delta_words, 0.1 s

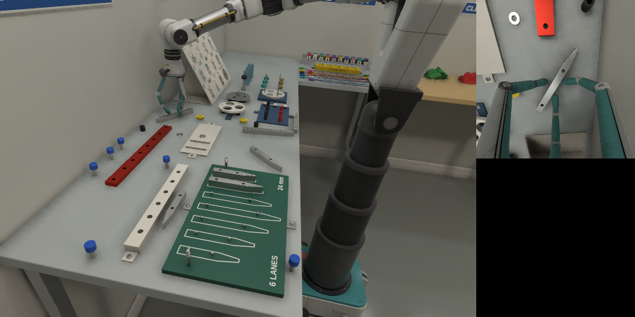R -222 446 1030, -1 100 -1, -71 0 70, 37, tips 0 -25 199, 22 12 199, -21 12 199. Base. Camera 473, 4 54 84, 100 -7 0

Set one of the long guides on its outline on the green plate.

R down 9 tipaway 0 open 1t500499500i500500500m500500500
